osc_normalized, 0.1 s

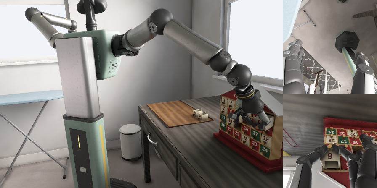R -133 -866 981, 33 -34 -88, 66 75 -4, 7, tips 0 -13 144, 23 78 145, 0 11 146, -23 78 145. L 358 430 1197, 0 0 -100, 0 -100 0, 126, tips 0 76 145, 23 -74 147, 0 -74 147, -23 -74 147. Base. Camera -940 -756 1303, 88 41 -24, 40 -91 -5

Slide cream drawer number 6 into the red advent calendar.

[0.024, -0.003, 0.019, 0.040, 0.034, -0.037, 1.00, 0.000, 0.000, 0.000, 0.000, 0.000, 0.000, 0.000, 0.000, 0.000, 0.000, 0.000, 0.000, 0.000, 0.000, 0.000, 0.000, 0.000, 0.000, -1.00, 0.000, 0.000, 0.000, 0.000, 0.000, 0.000, 0.000, 0.000, 0.000, 0.000, 0.000, 0.000, 0.000, 0.000, 0.000]
